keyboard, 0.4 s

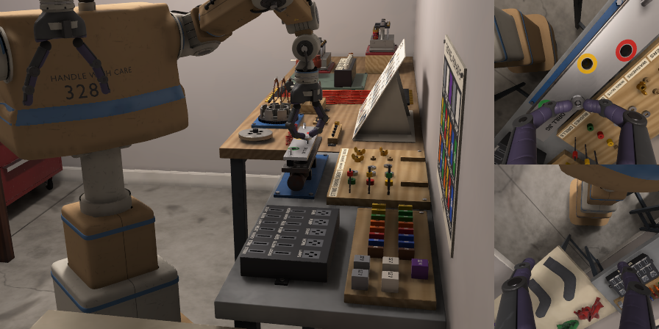R -340 227 1161, 0 100 0, 82 0 57, 126, tips 0 -74 146, 0 74 147. L 138 450 1577, 0 100 0, 85 0 53, 14, tips 0 17 131, 0 -13 131. Base. Camera 1403, -1 31 95, 100 3 0

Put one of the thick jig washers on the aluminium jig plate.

L> d1 f11 x14
